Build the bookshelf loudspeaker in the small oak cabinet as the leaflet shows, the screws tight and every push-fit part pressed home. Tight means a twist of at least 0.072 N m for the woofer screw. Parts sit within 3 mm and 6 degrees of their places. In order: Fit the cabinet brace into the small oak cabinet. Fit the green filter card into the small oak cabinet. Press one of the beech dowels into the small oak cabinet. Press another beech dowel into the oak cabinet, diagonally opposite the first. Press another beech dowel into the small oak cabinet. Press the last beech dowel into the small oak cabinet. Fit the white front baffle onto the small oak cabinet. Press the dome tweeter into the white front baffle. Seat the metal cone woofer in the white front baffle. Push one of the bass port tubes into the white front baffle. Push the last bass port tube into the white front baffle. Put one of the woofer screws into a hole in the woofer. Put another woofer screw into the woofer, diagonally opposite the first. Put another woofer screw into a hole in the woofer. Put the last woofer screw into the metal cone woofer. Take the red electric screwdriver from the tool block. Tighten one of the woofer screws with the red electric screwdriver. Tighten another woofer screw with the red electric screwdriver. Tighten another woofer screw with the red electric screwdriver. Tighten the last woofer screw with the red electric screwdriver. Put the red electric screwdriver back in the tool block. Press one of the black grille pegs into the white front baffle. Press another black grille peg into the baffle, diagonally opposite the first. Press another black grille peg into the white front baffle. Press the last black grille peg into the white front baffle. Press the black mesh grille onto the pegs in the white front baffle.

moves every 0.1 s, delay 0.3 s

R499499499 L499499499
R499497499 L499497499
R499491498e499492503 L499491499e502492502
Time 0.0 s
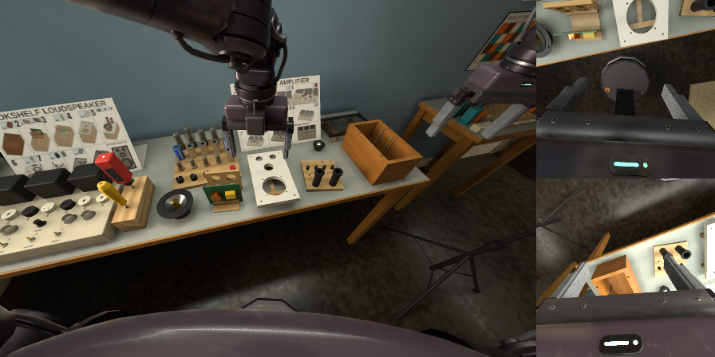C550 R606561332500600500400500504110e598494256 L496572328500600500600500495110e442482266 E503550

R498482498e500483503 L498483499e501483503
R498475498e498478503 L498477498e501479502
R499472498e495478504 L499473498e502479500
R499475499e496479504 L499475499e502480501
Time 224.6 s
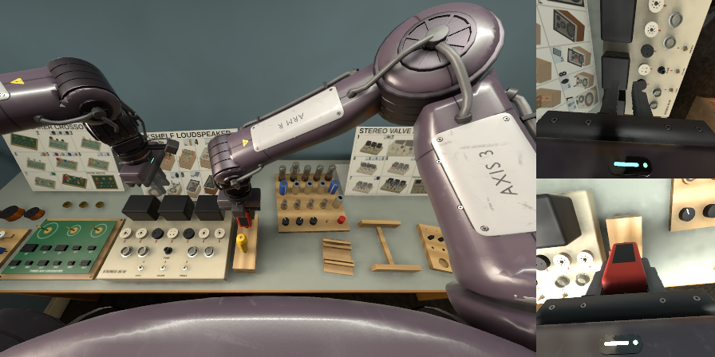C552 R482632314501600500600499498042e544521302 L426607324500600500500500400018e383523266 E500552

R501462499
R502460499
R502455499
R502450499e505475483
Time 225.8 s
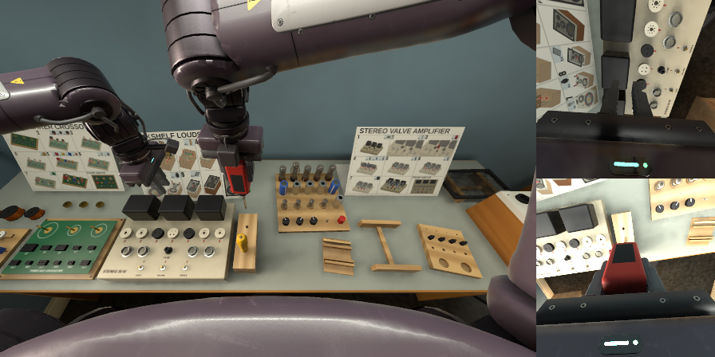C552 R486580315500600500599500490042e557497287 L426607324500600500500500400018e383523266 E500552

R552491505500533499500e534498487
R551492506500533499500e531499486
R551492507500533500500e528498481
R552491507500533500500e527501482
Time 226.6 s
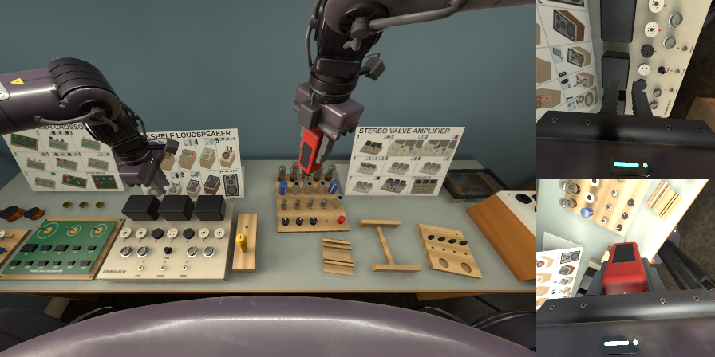C552 R528568321499600500549500413042e587492271 L425607324500600500500500400018e383523266 E500552

R525512503500516500500
R510514501500506499500
R502509499
hold
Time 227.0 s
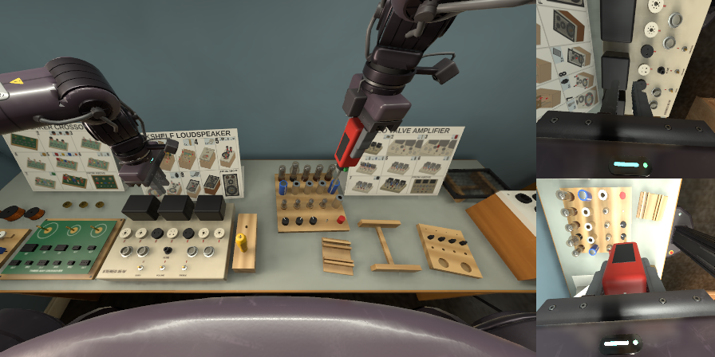C552 R548567324499600500506500400042e596494264 L425607324500600500500500400018e382523266 E500552

hold
R500498498
hold
B501495497
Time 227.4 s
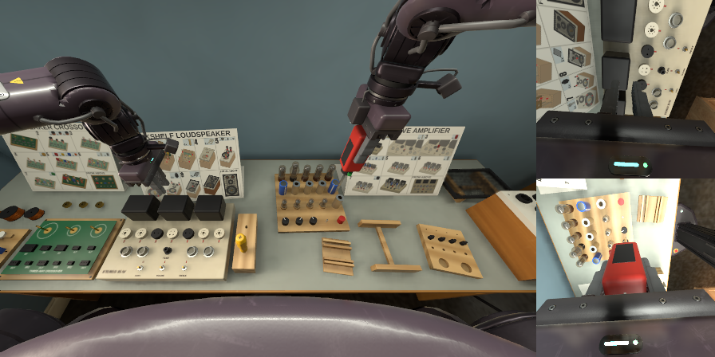C552 R551572324500600500500500400042e598496265 L425607324500600500500500400018e382523266 E500552

B503488491
B505479485
B506471480
B508463474
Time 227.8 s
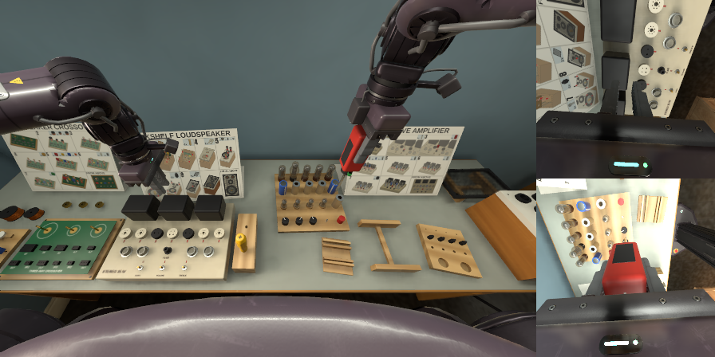C552 R551572324500600500500500400042e599496265 L426607324500600500500500400018e383523266 E500552

B509456469
B510450465
B511445462
B512441458
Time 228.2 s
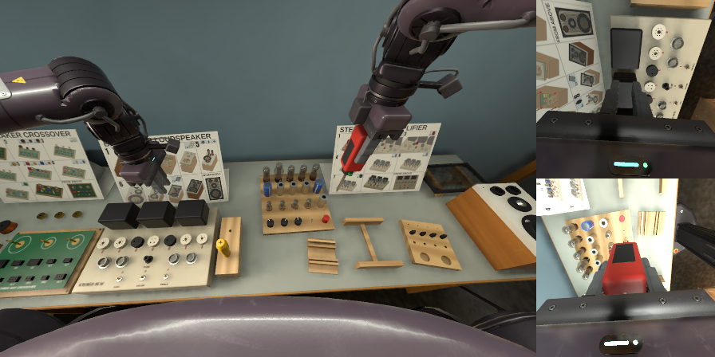C552 R551572324500600500500500400042e603496264 L426607324500600500500500400018e387522268 E500552

B512438456
B512436455
B512435454
B512435454
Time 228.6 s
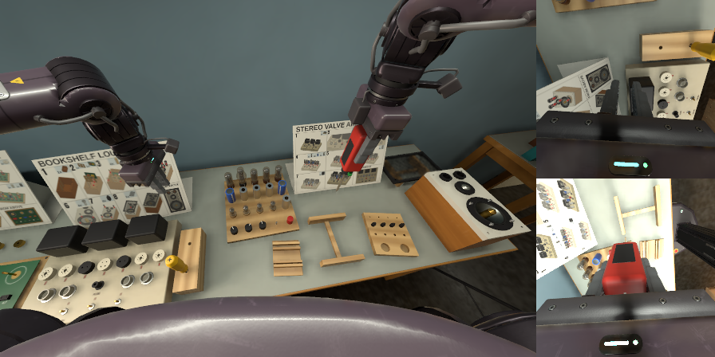C552 R551572324500600500500500400042e599496265 L426607324500600500500500400018e383523266 E500552

B512436456
B512440458
B511444460
B510449463
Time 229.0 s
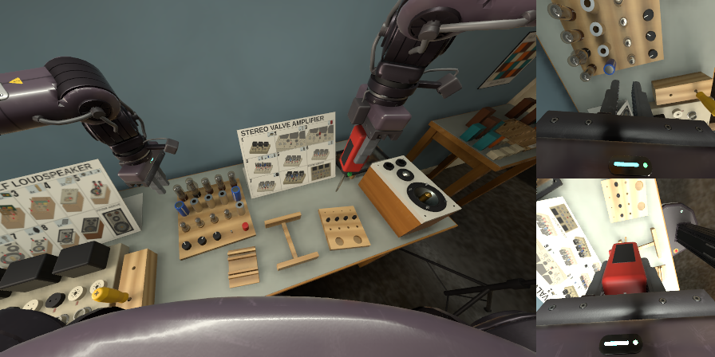C552 R550572324500600500500500400042e598496264 L425607324500600499500499400018e382523265 E500552

L498500498 B509454468
B508461473
B507468478
B505477483
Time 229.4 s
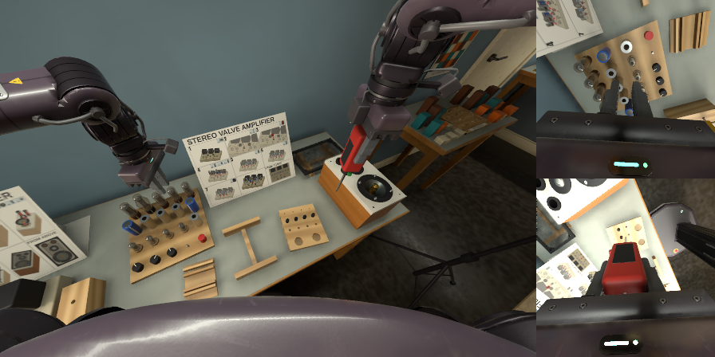C552 R550572324500600500501500400042e600496264 L425607324500600499500499400018e384523267 E500552

B504485489
hold
hold
hold
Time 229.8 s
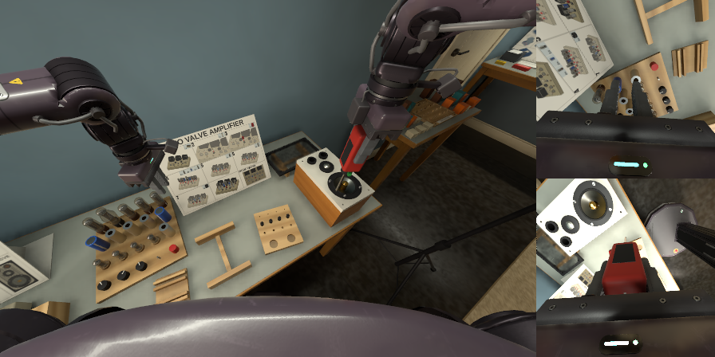C552 R550572324500600500501500400042e597495265 L425607324500600499500499400018e381523265 E500552

hold
hold
hold
hold
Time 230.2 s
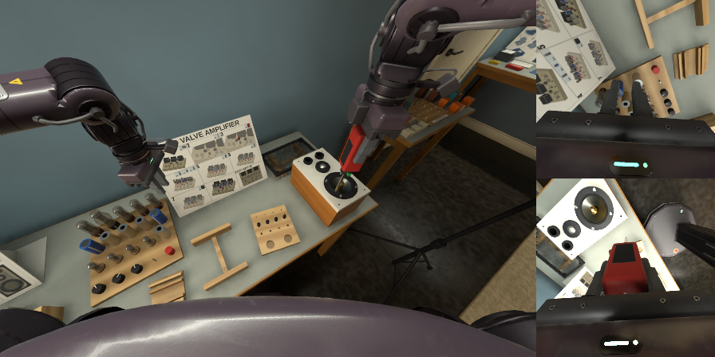C552 R550572324500600500501500400042e598495265 L425607324500600500500500400018e382523266 E500552

hold
hold
R505503502
R511509507
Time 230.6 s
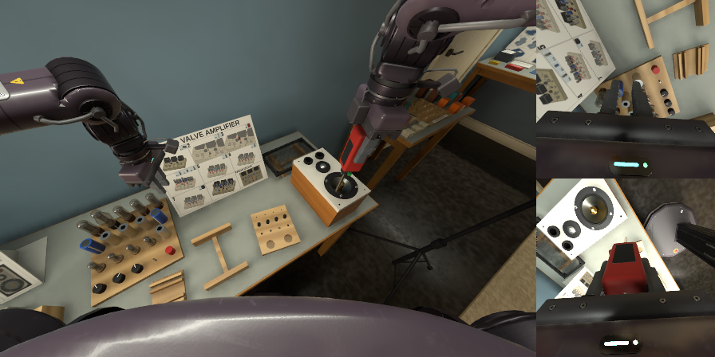C552 R550572324500600500501500400042e598496265 L425607324500600500500500400018e382523266 E500552

R520517513
R526522516
R526526517
R523526515
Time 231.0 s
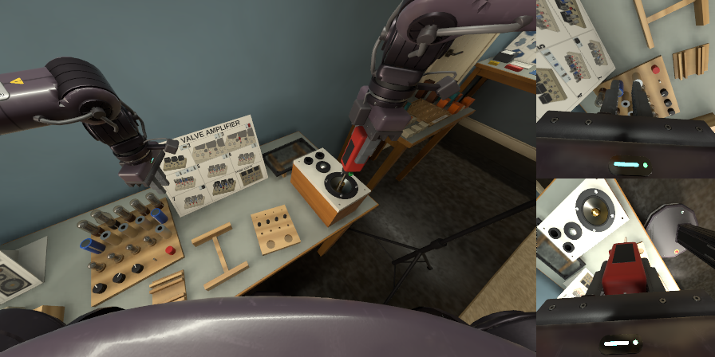C552 R553574326500600500501500400042e599497266 L426607324500600500500500400018e383523266 E500552

R514521508
R505515502e501505506
R500507498e498501503
Re498500502
